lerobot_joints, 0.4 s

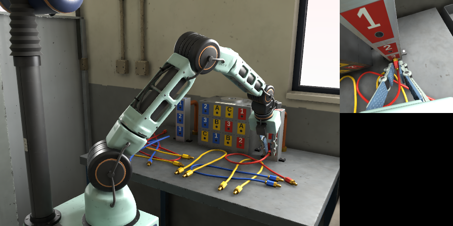R joints 41 35 27 88 -8 31 -17, 671 -209 56, 51 0 -86, 0 -100 0, 17. Torso joints 247. Base. Camera -515 -555 474, 80 55 -23, 56 -83 0
{"j1.pos": 41.1, "j2.pos": 35.4, "j3.pos": 26.8, "j4.pos": 87.7, "j5.pos": -8.0, "j6.pos": 31.4, "j7.pos": -16.8, "grip.pos": 12, "t1.pos": 247.3, "forward.pos": 0.0, "left.pos": 0.0, "turn_left.pos": 0.0}

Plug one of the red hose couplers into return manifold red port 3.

{"j1.pos": 38.4, "j2.pos": 39.3, "j3.pos": 25.7, "j4.pos": 81.7, "j5.pos": -8.7, "j6.pos": 32.4, "j7.pos": -15.8, "grip.pos": 0, "t1.pos": 247.0, "forward.pos": -0.1, "left.pos": 0.0, "turn_left.pos": 0.0}
